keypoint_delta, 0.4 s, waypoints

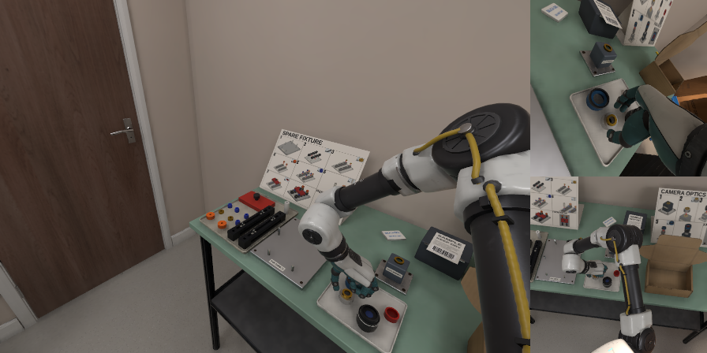R 233 513 401, 0 100 0, 99 0 -17, 44, tips 15 17 124, 24 76 125, 6 76 125, -10 41 66, -21 39 59. Base. Camera 1419, 2 45 89, 100 -4 0

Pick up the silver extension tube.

R499525500497500502506500500t500500500i500500500m500501500r500500500l501500500 B500500500
